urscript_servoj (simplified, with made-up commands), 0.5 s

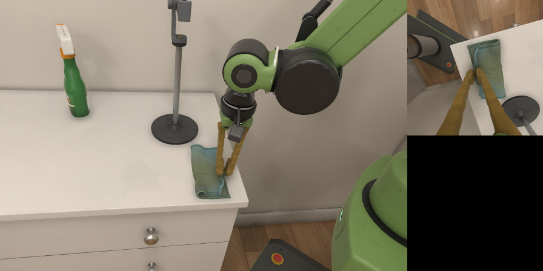R joints -24 10 151 0 89 72, 422 169 22, 0 0 -100, 74 67 0, 3. Torso joints 169. Camera 221 599 491, 41 -66 -63, -80 -60 10
servoj([-0.4219, 0.1790, 2.6400, -0.0025, 1.5540, 1.2522])
rq_move(248)
set_torso([0.169])

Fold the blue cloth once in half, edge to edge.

servoj([-0.3970, 0.1358, 2.6558, -0.0023, 1.5541, 1.2277])
rq_move(184)
